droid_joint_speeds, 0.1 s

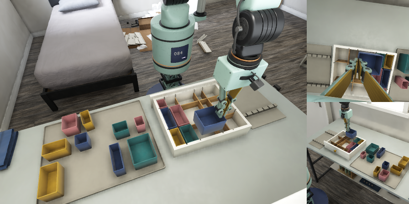R joints 7 37 113 -2 30 -3, 726 -97 164, 0 -2 -100, -3 -100 2, 2. Torso joints 150. Camera 1055 -462 713, -64 18 -75, 32 95 -5

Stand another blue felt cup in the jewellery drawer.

[0.00, 0.05, 0.06, 0.01, -0.16, 0.00, 1.00, 0.000]
